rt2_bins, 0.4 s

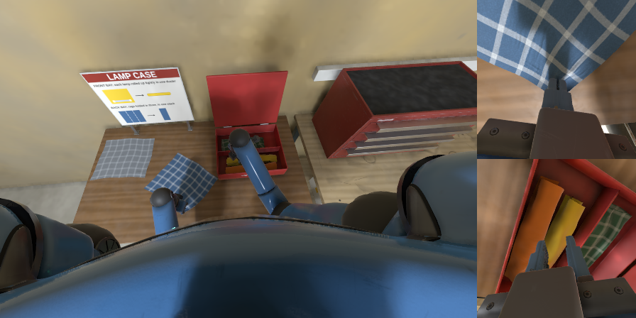R 460 -43 127, 16 0 -99, 81 57 13, 30. L 258 257 30, 0 1 -100, -34 -94 0, 2. Base. Head -6 63. Camera 93 -7 834, 45 -5 -89, -10 -99 0

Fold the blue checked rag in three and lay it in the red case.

0 110 155 125 129 136 126 175 134 139 127 128 128 102 252 128 128 128 128 128
